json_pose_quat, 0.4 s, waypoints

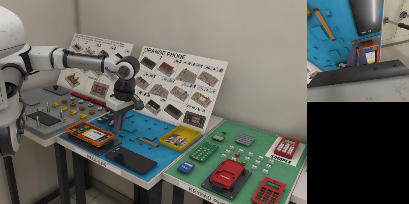R 639 -20 73, -2 17 -99, -100 0 3, 8. Base. Camera -25 -634 550, 75 53 -39, 59 -81 3
{"arm": {"position": [0.639, -0.020, 0.073], "rotation": [0.051, -0.702, 0.707, 0.069], "gripper": 0.008}, "base": [0.000, 0.000, 0.000]}

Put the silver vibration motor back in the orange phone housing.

{"arm": {"position": [0.597, 0.021, 0.056], "rotation": [0.038, -0.701, 0.708, 0.080], "gripper": 0.007}}
